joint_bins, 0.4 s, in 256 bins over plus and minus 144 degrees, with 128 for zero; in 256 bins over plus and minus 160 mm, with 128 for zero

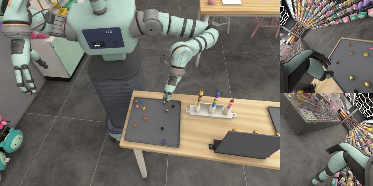R joints 138 56 -89 88 -112 99 -149, 527 -84 1250, 0 0 -100, 100 0 0, 81, tips 13 -10 103, 18 89 104, 3 90 105. L joints 4 79 11 137 94 -81 48, 390 309 953, 0 1 -100, -93 38 1, 18, tips 13 -24 104, 20 -55 106, 5 -54 105. Torso joints 216. Base. Camera 866 248 1592, -62 -9 -78, -3 100 -9

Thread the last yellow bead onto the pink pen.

128 128 128 128 128 128 128 255 128 128 128 128 128 128 128 128 128 136 121 111 133 118 127 129 57 128 128 128 128 128 128 128 128 128 127 128 128 128
